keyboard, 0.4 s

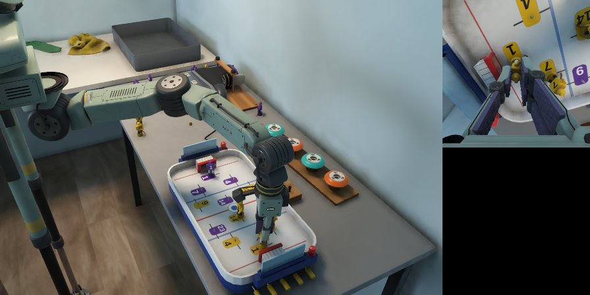R 111 746 670, 0 100 0, -3 0 100, 12. Base. Camera 1608, 0 59 81, 100 0 0

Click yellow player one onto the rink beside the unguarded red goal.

> f9 w1 x12
